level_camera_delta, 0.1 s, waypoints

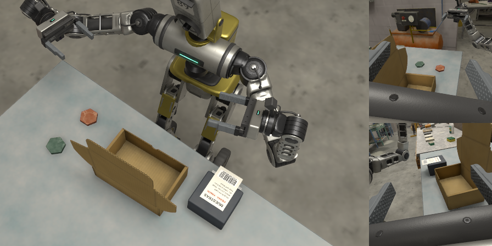R -301 1088 853, 75 7 -66, -66 -7 -75, 109. L 131 1001 579, -95 7 32, 32 30 90, 109. Base. Camera 1403, 3 88 47, 100 -4 0

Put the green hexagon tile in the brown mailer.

R493518481509511501483 L491509486500500500467 B500500500
